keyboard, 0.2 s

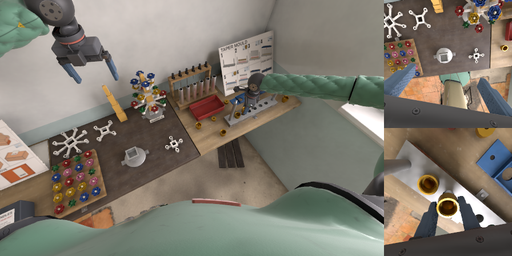R 313 767 597, 0 100 0, 16 0 99, 35. L -311 373 422, 0 100 0, 99 0 12, 110. Base. Camera 838, 0 85 52, 100 0 0

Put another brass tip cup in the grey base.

R> f1 w1 x35
